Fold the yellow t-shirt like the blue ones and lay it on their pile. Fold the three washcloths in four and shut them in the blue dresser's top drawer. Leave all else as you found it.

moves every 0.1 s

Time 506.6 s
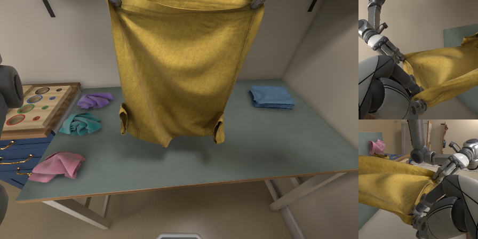C546 R538509335477557579404500472000t521560629i528566638m506546630r489551631e638495251 L468509335525556579405500531000t519447631i526436637m506443635r488448631e392548320 E500546

Rt502521487 Lt503473484
Rt502521486 Lt503473484
Rt502521486 Lt503473484
Rt502521487 Lt503473484
Rt502521487 Lt503473484
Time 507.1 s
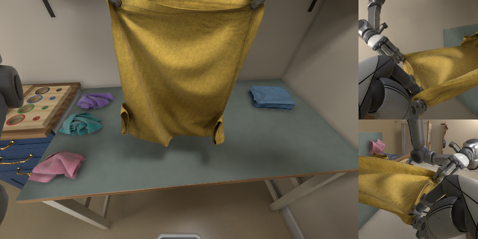C546 R538509335477557579404500472000t521560629i528566638m506546630r489551631e638495251 L468509335525556579405500531000t519447631i526436637m506443635r488448631e392548320 E500546

Rt502521487 Lt503473484
Rt502521487 Lt503473484
Rt502521486 Lt503473484
Rt502521486 Lt503473484
Rt502521487 Lt503473484
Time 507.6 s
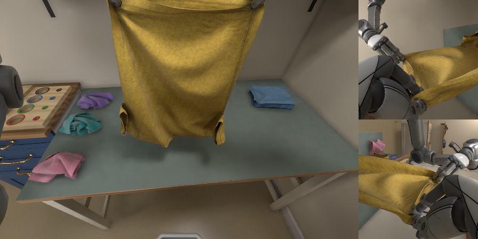C546 R538509335477557579404500472000t521560629i528566638m506546630r489551631e638495251 L468509335525556579405500531000t519447631i526436637m506443635r488448631e392548320 E500546

R500500495499499500500t502521487 L499500496499500501500t503473484
R501503484495496498500t502521487e502505502 L497503485495503503500t503473484
R502507475490493496500t502521486e503508504 L496507475490507504500t503473484e494494496
R503510474488492494500t502521486e502506507 L496510475488508505500t503473484e489495493
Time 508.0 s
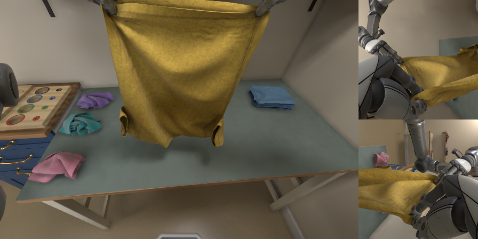C546 R539511328474565572406501465000t521560629i528566638m506546630r489551631e639497251 L467511328527565571407499537000t519447631i526437637m506443635r488448631e390546320 E500546

R502512479487492494500t502521486e499501508 L496512480487508506500t503473484e492498495
R502514485487492494500t502521486e496497509 L497515486487509506500t503473484e494501496
R501516491487492494500t502522486e494495512 L498517491487509506500t503473484e493504495
R501518495487492494500t502522487e492493515 L498517495487508505500t503473484
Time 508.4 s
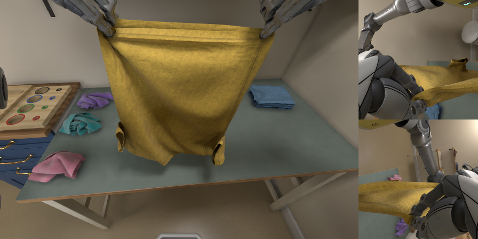C546 R540518322472579555411501454000t520560629i528565638m506546630r489551631e638497254 L467518323529578555412499548000t519447631i526437637m506442635r488448631e387546317 E500546

R500519498488493495500t502522486e492493516 L498518499488507505500t503473484
R500522504493495497500t502522486e495497514 L499522505493504503500t503473484
R500525511t502522486i492469486 L500525510t503473484
R500526515t502522486 L500526515t503473484
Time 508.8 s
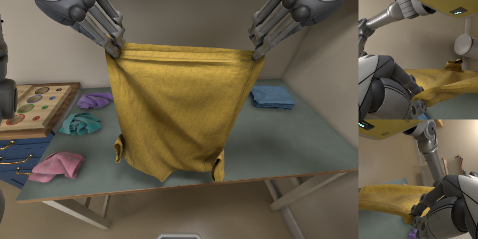C546 R540529325472584547414500449000t520560629i528566638m506546630r489551631e636496259 L467529325529584546415500553000t519447631i526437637m506442635r488448631e387553317 E500546

R500525518500501500500t502522486 L500525518500499500500t503473484
R500524520500503500500t502522486 L500524520499498500500t503473484
R500522521500504500500t502522486 L500522521500497500500t503473484
R500520521500504500500t502522486 L499521521500497501500t503473484
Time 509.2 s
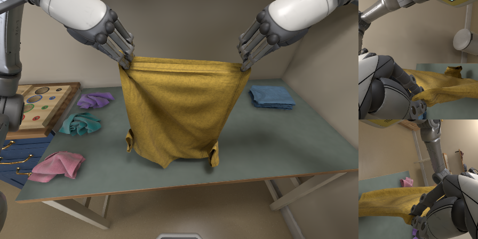C546 R540539334474584547412499452000t520560629i528566638m506546630r489551631e635497265 L467539335528584547413501550000t519447631i526437637m506442635r488448631e386562315 E500546

R500520522501503500500t502522486 L499520522500496501500t503473484
R500520523501503500500t502522486 L500519523500496500500t503473484e502516498
R500519524501504500500t502522486 L500519523501496500500t503473484e504517499
R500518524500504500500t502522486 L500519524501496500500t503473484e502514498
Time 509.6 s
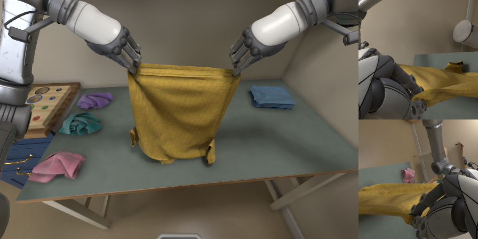C546 R540548344476584548410499457000t520560629i528566638m506546630r489551631e633498272 L467548345525584548411500545000t519447631i526437637m506443635r488448631e387568314 E500546

R500518524500504500500t502522486 L500519524500497500500t503473484e501511498
R500518524501504500500t502522486 L500518523500497500500t503473484e501511498
R500519525501504500500t502522486 L500519523501496500500t503473484e504513499
R500519524501504499500t502522486 L500519523501496500500t503473484
